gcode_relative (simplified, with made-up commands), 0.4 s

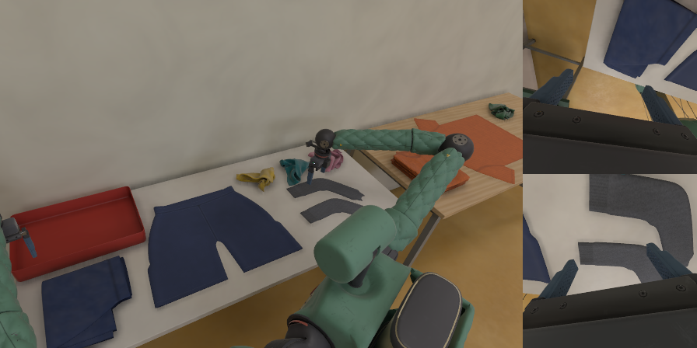R 482 -561 969, 0 0 -100, -1 -100 0, 110. L 825 562 1128, -19 5 -98, -26 -97 0, 110. Base. Camera -23 602 1990, 44 -62 -65, -77 -63 9

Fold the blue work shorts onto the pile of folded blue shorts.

T1 G91 G1 X30.8 Y20.3 Z-2.5 A0.0 B0.2 C-2.5 S99.0
T2 G91 G1 X-42.5 Y-81.0 Z-20.0 A-0.3 B-1.3 C-0.7 S98.7
M100 (base) 0.0 0.0 -0.1
